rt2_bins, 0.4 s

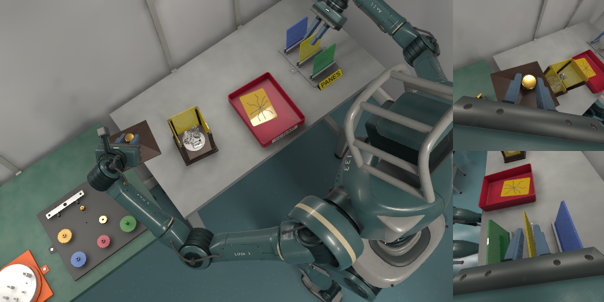R 540 -288 118, 5 75 -66, 99 -11 -5, 20. L 621 382 233, 51 -57 -64, -75 -66 -1, 27. Base. Camera -35 479 1403, 34 -21 -92, -68 -73 -8

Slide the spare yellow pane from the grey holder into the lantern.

0 128 128 127 128 128 128 255 128 128 128 128 128 128 254 128 128 128
